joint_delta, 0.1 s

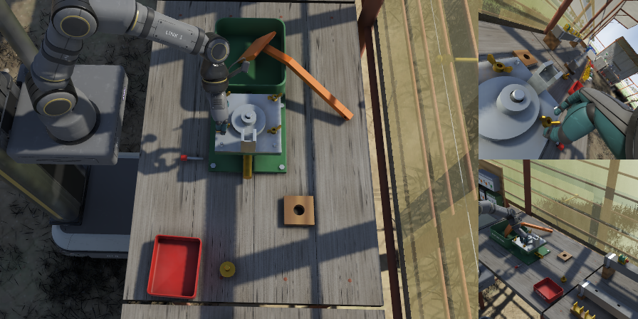R joints -26 23 -17 104 -34 63 115, 472 -25 129, 0 0 -100, 6 -100 0, 16, tips 13 19 105, 12 59 106, 6 37 56. Torso joints 524. Base. Camera 531 -585 1224, -1 39 -92, 100 2 0

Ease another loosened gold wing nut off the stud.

R457504524458519568528501t500500500i500501500m500500505 B500500500
